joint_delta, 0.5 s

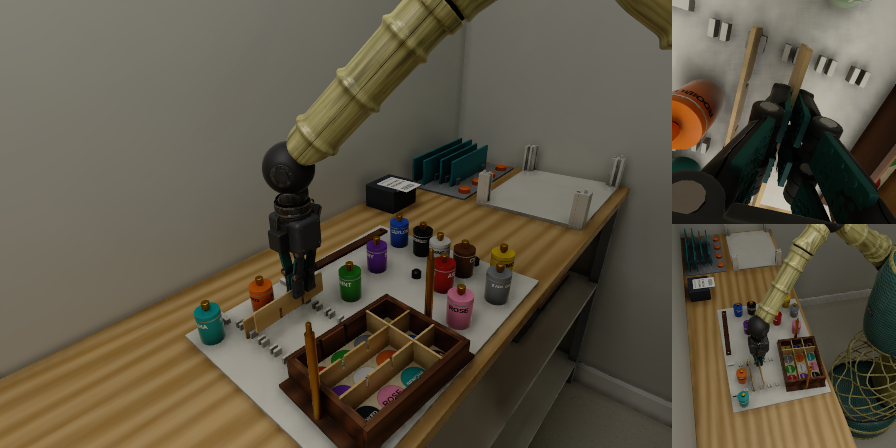R joints 134 -14 29 89 -17 -45 123, 740 155 953, 1 1 -100, -99 -14 -1, 3. Torso joints 623. Base. Camera 186 482 1390, 71 -54 -44, -63 -78 -6

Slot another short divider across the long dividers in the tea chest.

R528542552549440485349497 B500500500
